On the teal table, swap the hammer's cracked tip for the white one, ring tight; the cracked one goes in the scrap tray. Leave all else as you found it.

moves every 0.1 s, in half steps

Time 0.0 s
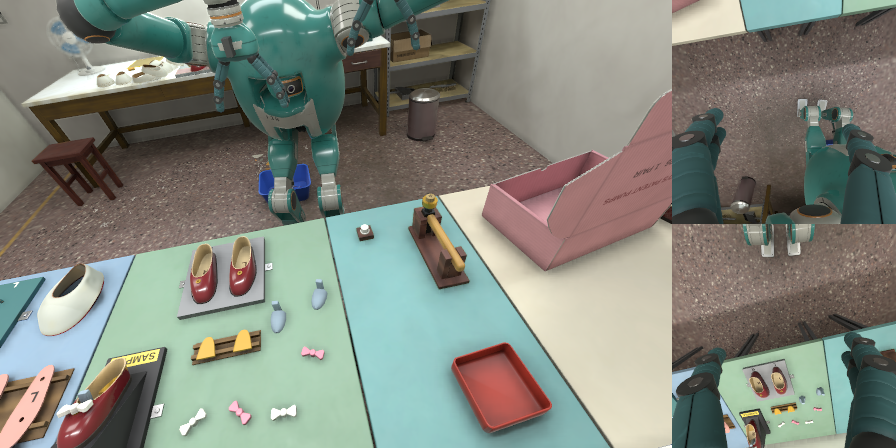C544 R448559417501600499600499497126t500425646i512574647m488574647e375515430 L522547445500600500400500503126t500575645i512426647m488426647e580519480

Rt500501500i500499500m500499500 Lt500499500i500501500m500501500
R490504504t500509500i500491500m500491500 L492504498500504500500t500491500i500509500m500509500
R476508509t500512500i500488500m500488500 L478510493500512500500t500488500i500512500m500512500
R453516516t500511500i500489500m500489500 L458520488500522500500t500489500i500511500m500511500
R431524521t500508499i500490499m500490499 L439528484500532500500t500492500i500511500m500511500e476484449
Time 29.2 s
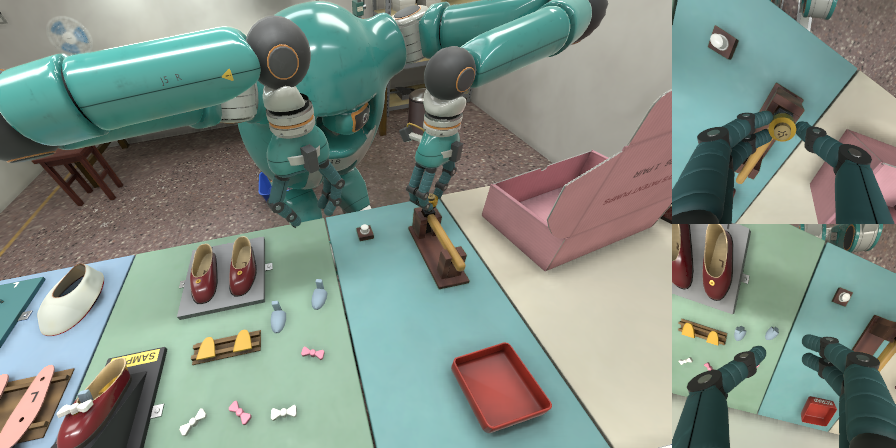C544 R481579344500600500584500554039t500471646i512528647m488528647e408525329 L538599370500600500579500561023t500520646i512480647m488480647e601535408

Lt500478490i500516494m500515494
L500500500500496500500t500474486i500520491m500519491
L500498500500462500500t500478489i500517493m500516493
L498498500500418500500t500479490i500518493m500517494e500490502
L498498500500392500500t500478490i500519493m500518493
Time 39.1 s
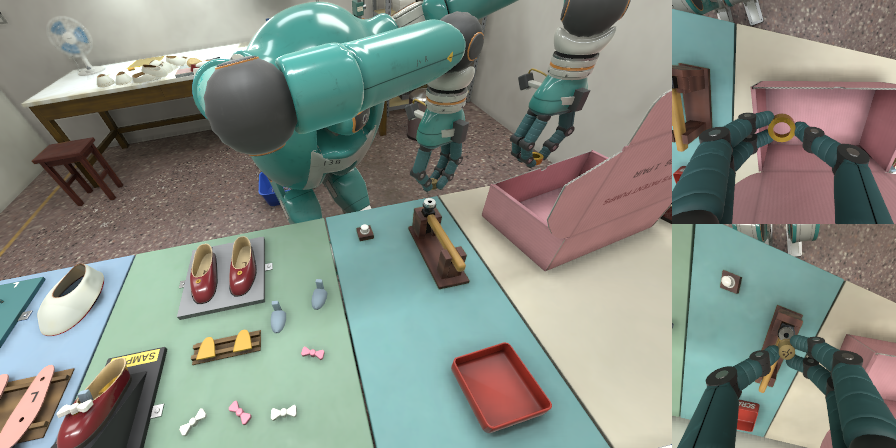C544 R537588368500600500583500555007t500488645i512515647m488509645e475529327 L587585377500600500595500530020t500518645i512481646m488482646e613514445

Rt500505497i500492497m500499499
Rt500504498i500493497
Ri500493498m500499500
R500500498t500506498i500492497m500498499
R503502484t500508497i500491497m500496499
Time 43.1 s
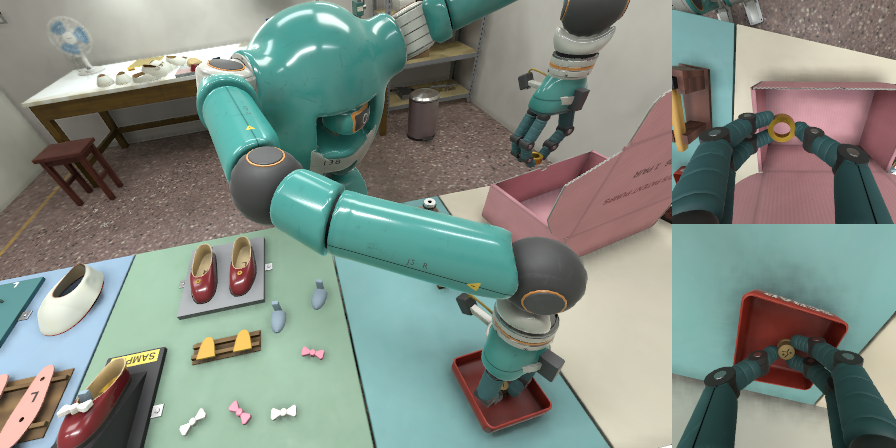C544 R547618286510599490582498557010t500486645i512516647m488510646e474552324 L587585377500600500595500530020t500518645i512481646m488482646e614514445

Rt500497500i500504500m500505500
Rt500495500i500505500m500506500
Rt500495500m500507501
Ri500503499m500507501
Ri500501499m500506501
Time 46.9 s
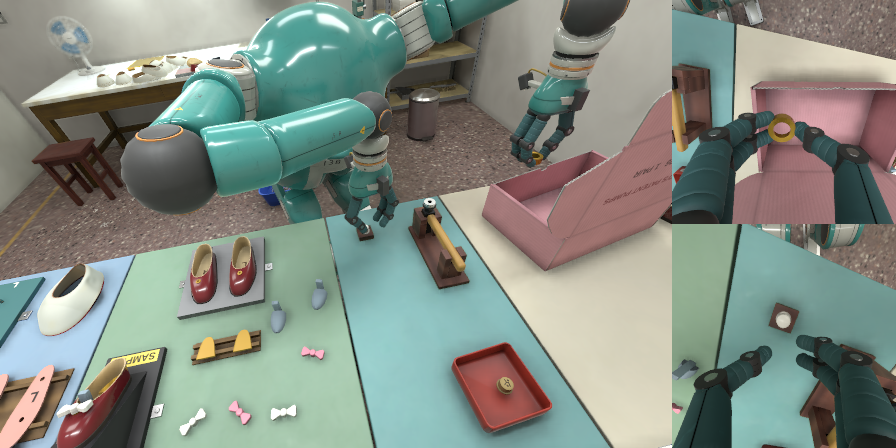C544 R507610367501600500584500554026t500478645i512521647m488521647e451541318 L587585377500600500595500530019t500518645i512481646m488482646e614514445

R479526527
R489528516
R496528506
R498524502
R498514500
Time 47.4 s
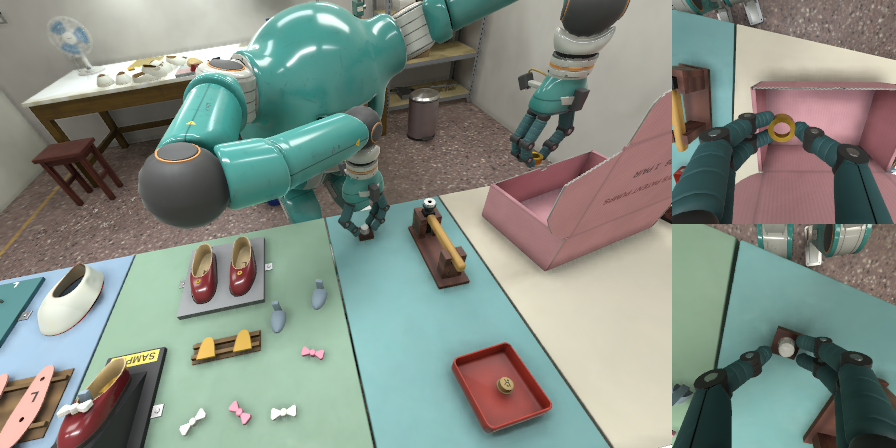C544 R504618371500600500584500554026t500478645i512521647m488521647e453546318 L587585377500600500595500530019t500518645i512481646m488482646e614514445

hold
hold
hold
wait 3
R502502498498498500500t500505500i500492500m500495500
R502504498498496500500i500490500
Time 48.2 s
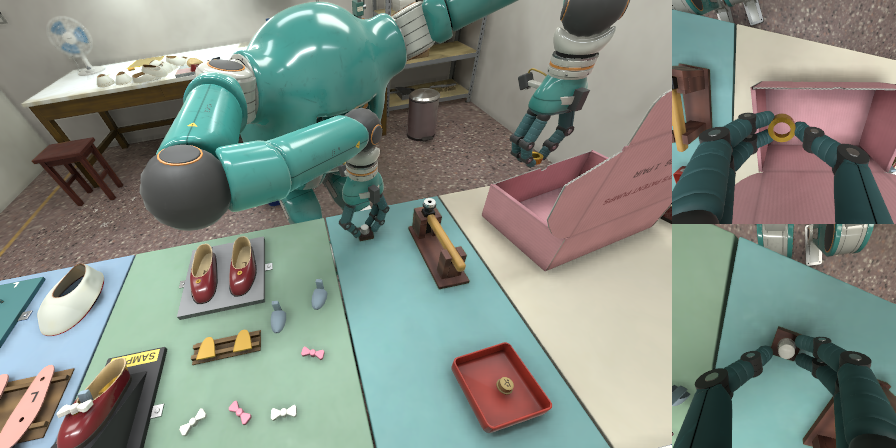C544 R504618371500600500584500555021t500480645i512518646m488519647e453546318 L587585377500600500595500530019t500518645i512481646m488482646e614514445

Rt500505500i500495500m500495500
Rt500505500i500495500m500495500
Rt500501500i500499500m500499500
Rt500505498i500496499m500495498
hold
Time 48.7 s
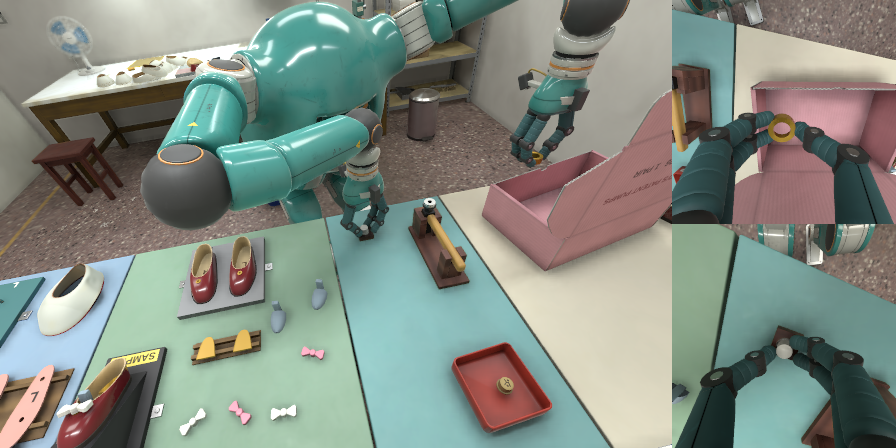C544 R504618371500600500583500555014t500484645i512514646m488517647e453546318 L587585377500600500595500530019t500518645i512481646m488482646e614514445

hold
Rt500505499i500496499m500494498
R498500500i500495499m500493498
R498492500t500506498i500494498
R498480500i500493498m500492497e502478502
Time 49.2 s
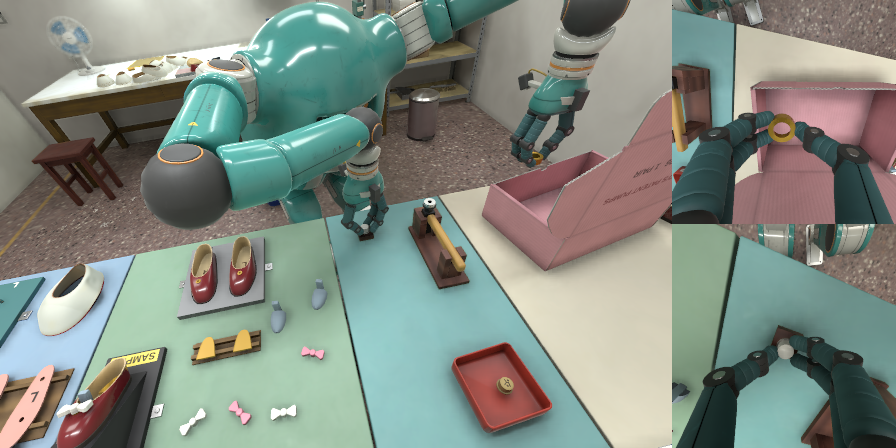C544 R504617371500600500583500555010t500486645i512514646m488512646e453546318 L587585377500600500595500530019t500518645i512481646m488482646e614514445

R504460498t500507497i500491497m500493498
R512444496t500508497i500490497m500495499
R530430493i500489496m500496499
R548422492t500510497i500488496m500496499
R563426488t500511496i500487495m500496498
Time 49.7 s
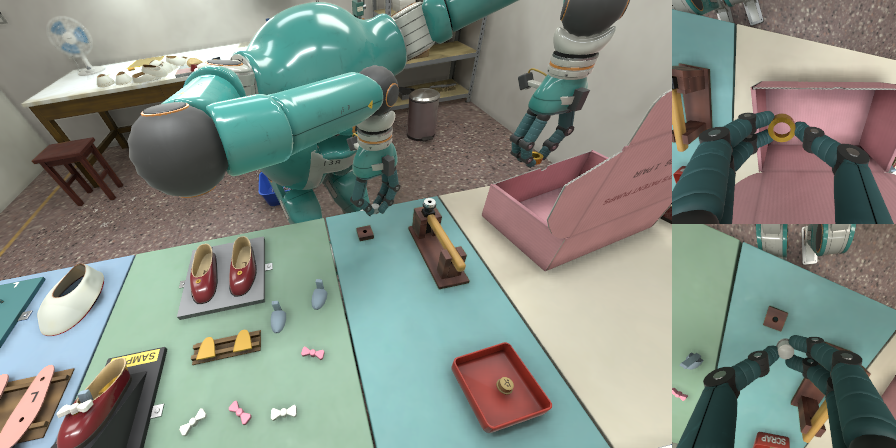C544 R510602370500600499583500555007t500487645i512513647m488509645e455535319 L587585377500600500595500530019t500518645i512481646m488482646e614515445

R573436487t500512495m500495498
R583458483500502500500t500513494i500485494m500493497
R591480482t500511495i500486495m500494498
R587494481m500495498e561500520
R577500483e549498518
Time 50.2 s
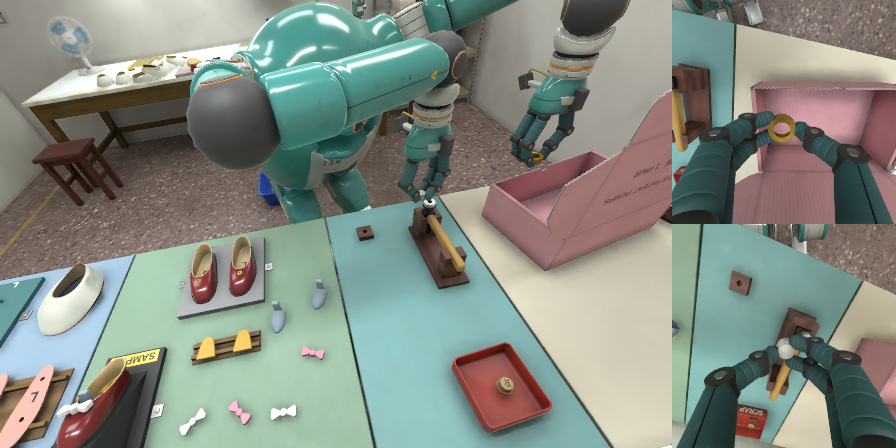C544 R534592365499600500584501554006t500488645i512513647m488508645e470532324 L587585377500600500595500530019t500518645i512481646m488482646e614514445

R555500488498502498500t500512495m500494497
R534500493
R516500497t500510496m500495498
R504500498
hold
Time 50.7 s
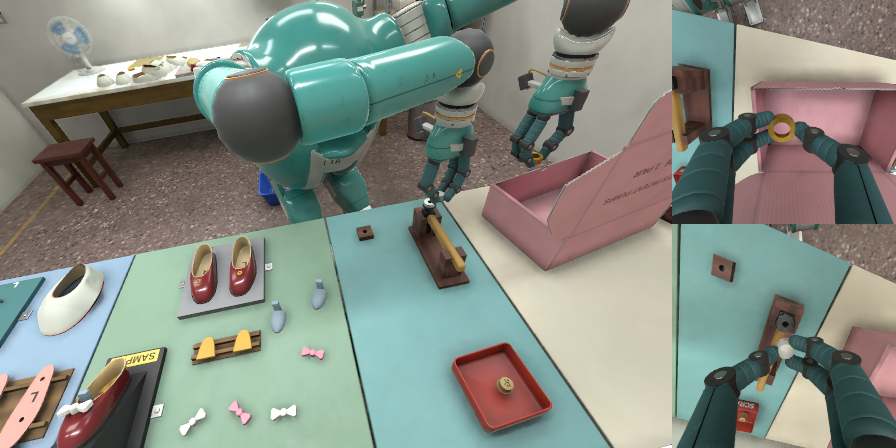C544 R541592363500600499584501554006t500487645i512513647m488508645e476532326 L587585377500600500595500530019t500518645i512481646m488482646e614514445

hold
Ri500487495m500496498
Rt500510496
Rt500509496
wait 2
R496504508
R491506516502500500500
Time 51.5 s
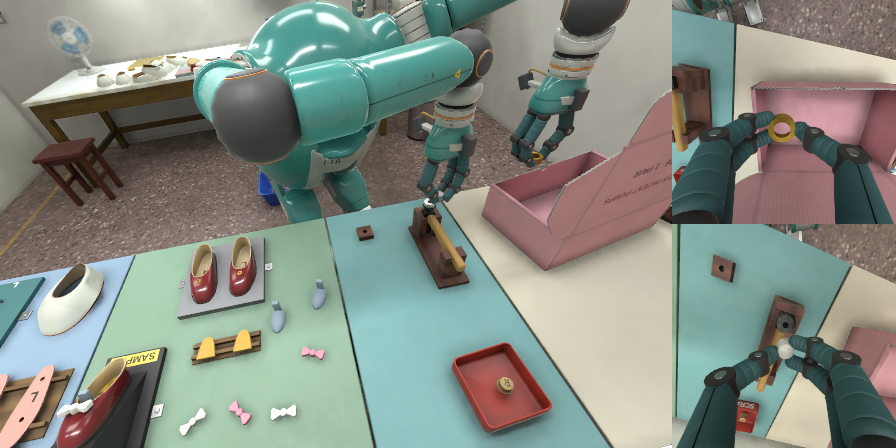C544 R540592364500600499584500554007t500487645i512513647m488508645e476532326 L587585377500600500595500530019t500518645i512481646m488482646e614514445

R489508520
R491508518
R494510512
R498512506
R500512502
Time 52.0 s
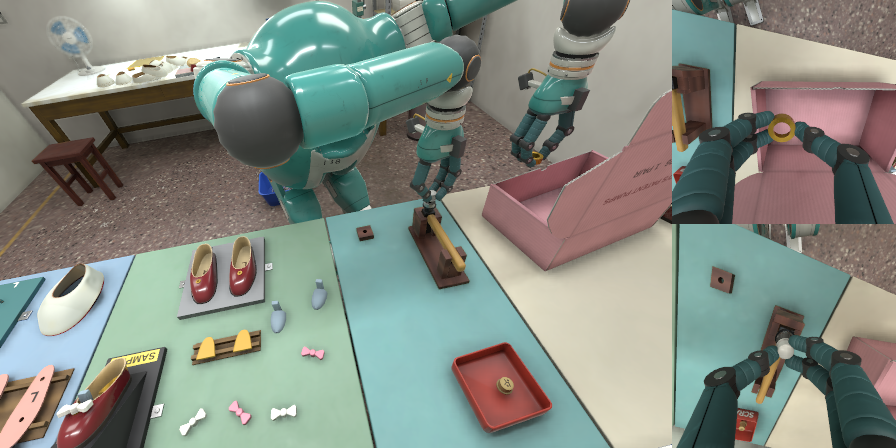C544 R538595368500600500584500554007t500487645i512513647m488508645e476533326 L587585377500600500595500530019t500518645i512481646m488482646e614514445

R500510502
hold
R502506502
Rt500511495i500486494m500495498
R502502500
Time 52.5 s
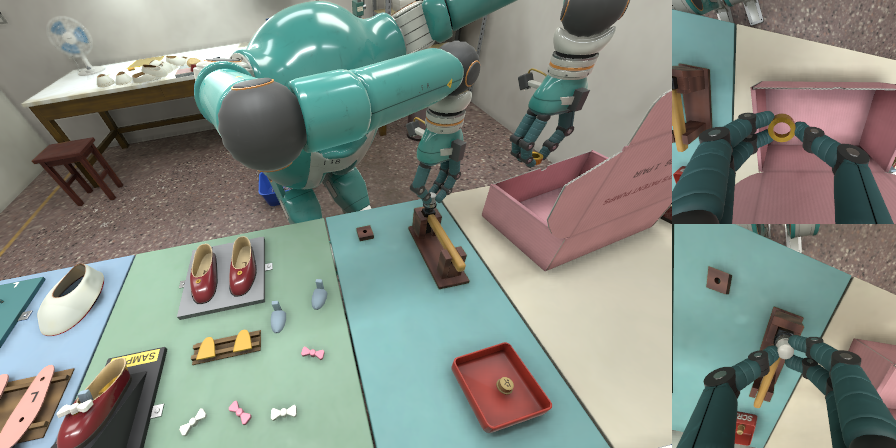C544 R538596368500600500584500554006t500487645i512513647m488508644e477534326 L587585377500600500595500530019t500518645i512481646m488482646e614514445

R502500500
R502502500
R500504500
R498506500
hold
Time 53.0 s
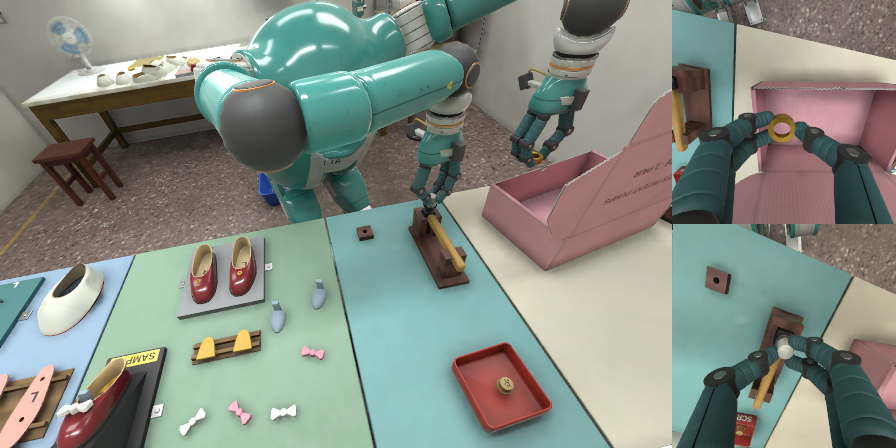C544 R538597368500600500584500554006t500487645i512513647m488508644e477534326 L587585377500600500595500530019t500518645i512481646m488482646e614514445

Rt500512495i500485494m500495498
Rt500513495
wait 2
R500504498500498500500t500506498i500492497m500497499
R500504498500496500500t500500499i500499500m500499500
Rt500499500i500501500m500502500
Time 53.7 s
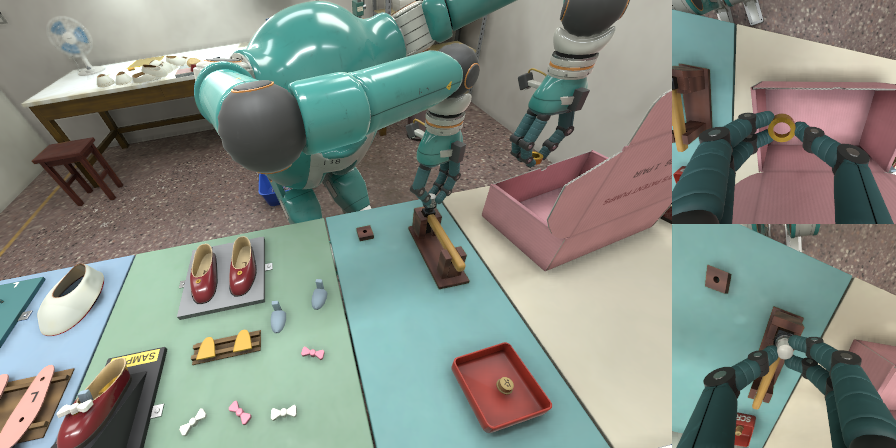C544 R538597368500600500584500555007t500486645i512513647m488508644e476535326 L587585377500600500595500530019t500518645i512481646m488482646e614514445

R500502500t500498500i500503500m500503500
Rt500497500i500504500m500505500
Rt500493500i500508500m500509501
Rt500493500m500509501
Rt500496500i500504500m500508501
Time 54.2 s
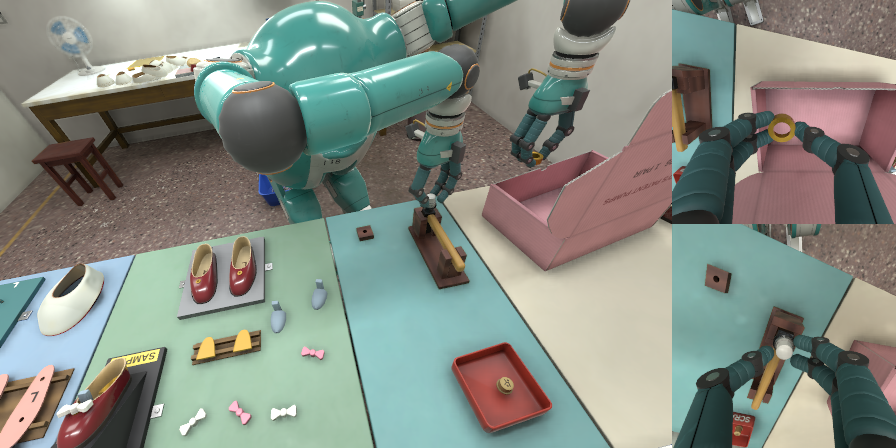C544 R538597368500600500583500555022t500479645i512520647m488516645e476535326 L587585377500600500595500530019t500518645i512481646m488482646e614514445

R500498500m500505501
R500492500
R500480500
R498468498
R488454496
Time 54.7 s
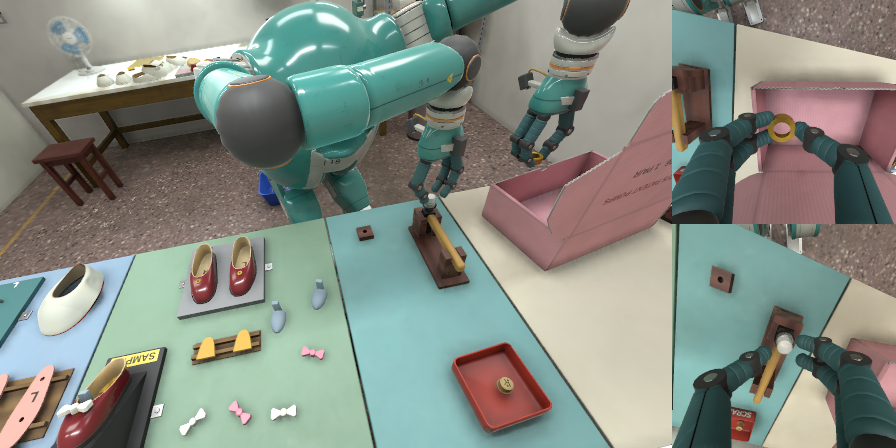C544 R538593368500600500583500555026t500478645i512521647m488520646e476533326 L587585377500600500595500530019t500518645i512481646m488482646e614514445

R474446489t500495500i500505500m500505500 L498500498
R445458476t500488500i500512500m500513500e441472484 L484502495
R417478465e411482474 L464504491
R402488460e395492474 L439506484
R402490460m500503500e393494482 L421510477
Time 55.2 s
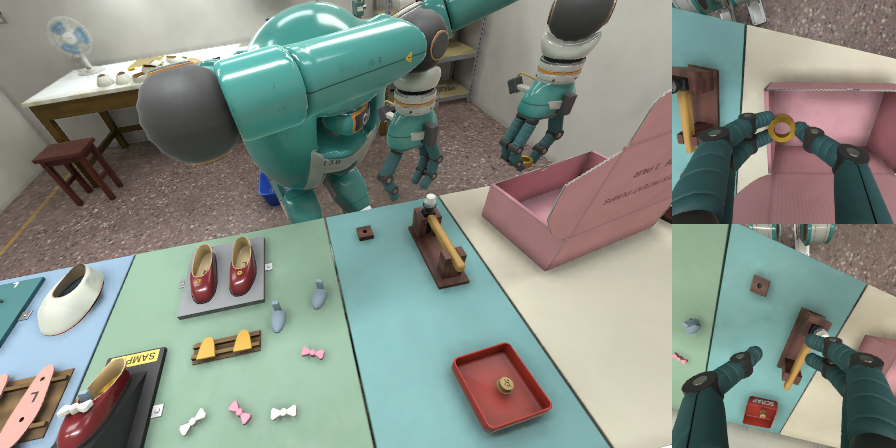C544 R522584361501600500583499555048t500467645i512532647m488532646e458527322 L580586375500600500595500530019t500518645i512481646m488482646e612513441

R402490460 L407514474
R402490460 L399514472
R404488460 L395512472500502502500e455488422
R403488462502500502500 L395514472e449486424
R413490465 L405512476
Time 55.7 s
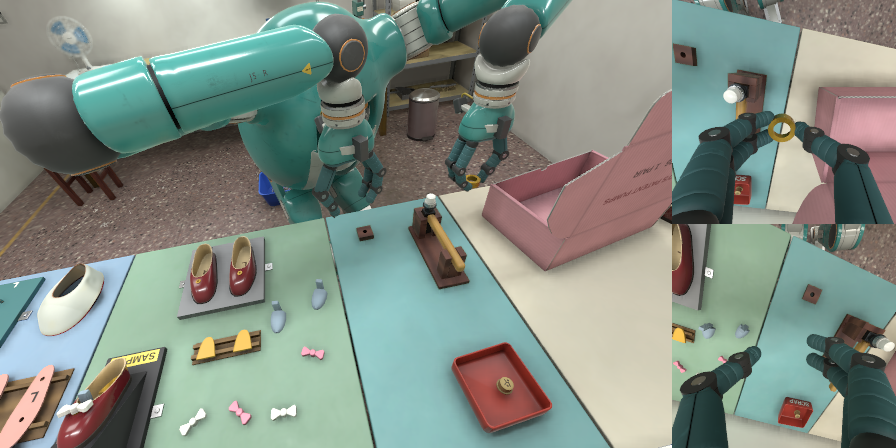C544 R495581350501600500583499555050t500466645i512533647m488533646e426527322 L553589368500600500596500529019t500518645i512481646m488482646e601510421

R427492469 L419510479500502500500
R447494478 L441508484
R465496487 L462506490
R484498493 L484502495
hold
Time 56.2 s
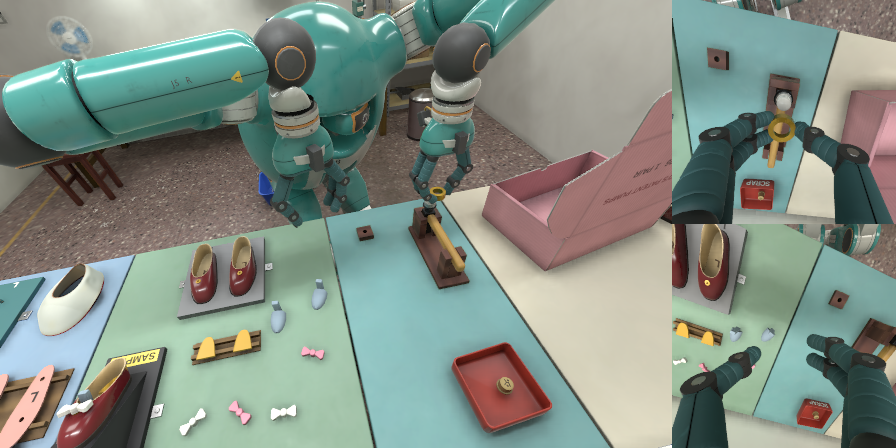C544 R482580345500600501583500555050t500466645i512533647m488533646e410526327 L539591364500600500596500528019t500518645i512481646m488482646e593510410

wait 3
L500500500
hold
hold
L498504512
L495510522498500500500
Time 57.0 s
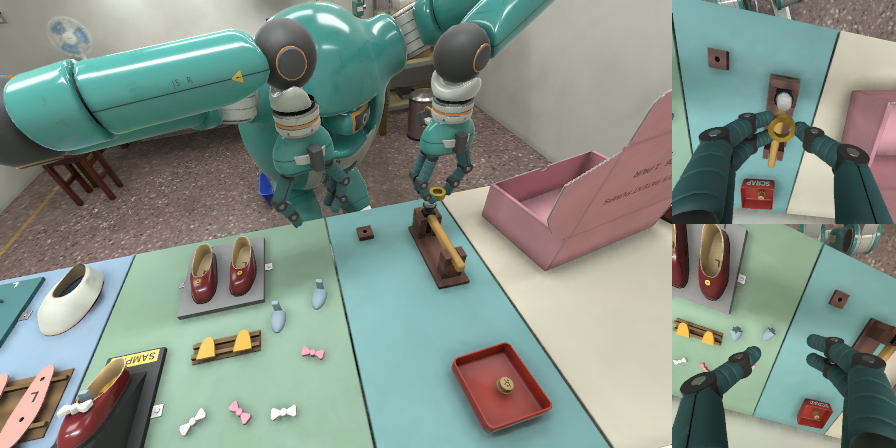C544 R483580345500600500583500555050t500466645i512533647m488533646e410526327 L539592365500600500596500528019t500518645i512481646m488482646e593510411

L495514524
L495516520
L498518512
L498520504
L500518500
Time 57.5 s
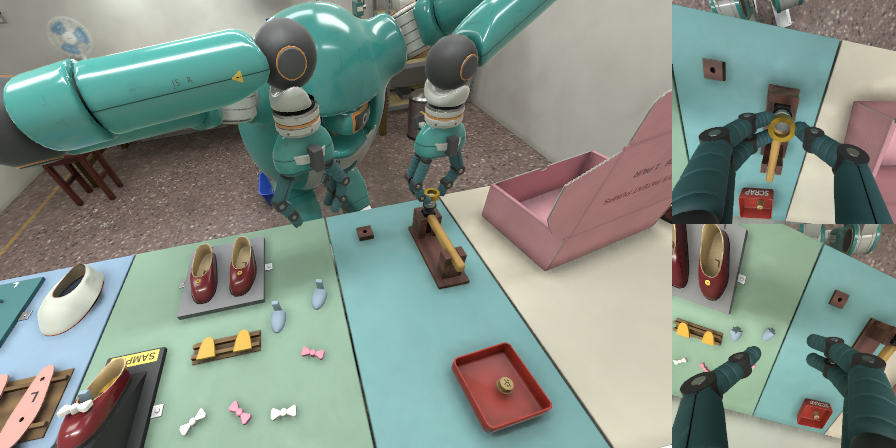C544 R483580345500600500583500555050t500466645i512533647m488533646e410526327 L538596369500600500596500528019t500518645i512481646m488482646e594511411

L500514500500498500500
L500512500500496500500
L500512500
L500508500
Lt500482492
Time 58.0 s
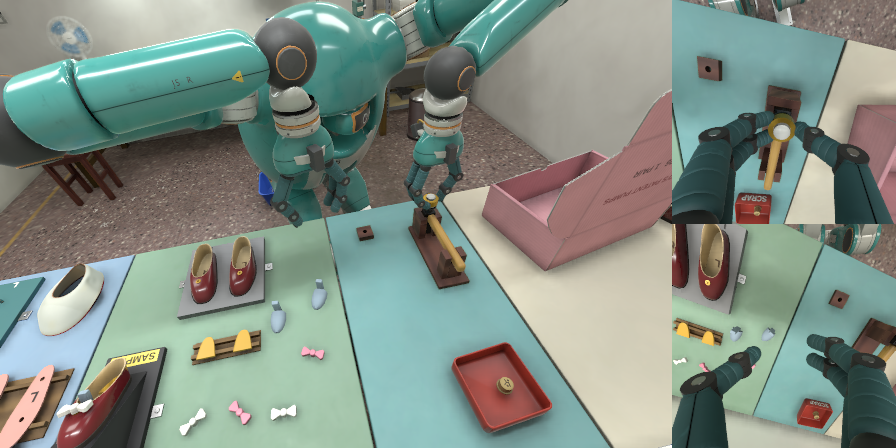C544 R483580345500600500583500555050t500466645i512533647m488533646e410526327 L538599369500600500595500530019t500518645i512481646m488482646e594512410

hold
hold
L500502498500546500500
L500504498500594500500t500481492i500517494m500514496e508516498
L500504498500612500500
